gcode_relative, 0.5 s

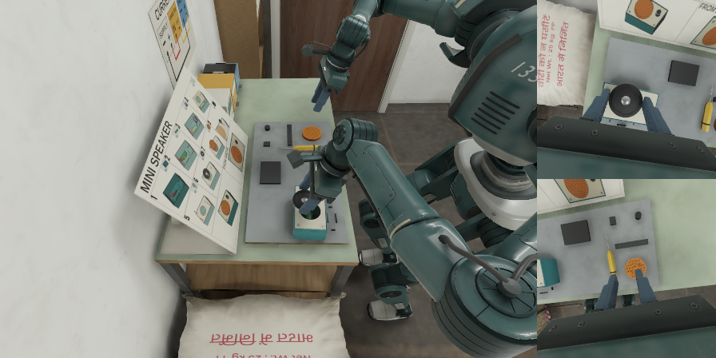R 417 -196 972, 31 2 -95, 9 -100 0, 31. L 463 118 943, 36 -2 -93, -4 -100 1, 56. Base. Camera 517 496 1489, 5 -62 -78, -100 -4 -3

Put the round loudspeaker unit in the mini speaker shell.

T1 G91 G1 X0.0 Y0.0 Z0.0 A0.0 B0.0 C0.0 S31.1
T2 G91 G1 X-13.5 Y-0.7 Z-16.2 A0.5 B0.0 C1.0 S46.7
